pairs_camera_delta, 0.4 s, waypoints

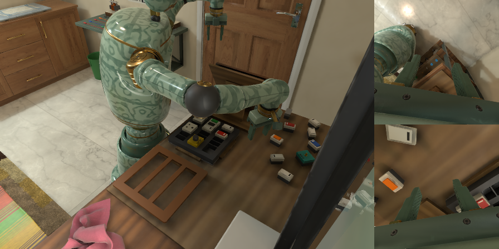R 270 37 954, -4 69 72, -92 26 -30, 57. L 148 -468 1346, 1 77 64, 100 2 -4, 57. Base. Camera 740, -1 -77 -64

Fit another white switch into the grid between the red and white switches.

R: position x=+67 y=+53 z=-36 rotation rx=-6.4 ry=+18.3 rz=+12.9 | L: position x=+0 y=+0 z=+0 | base forward=+0 left=+0 turn_left=+0.0
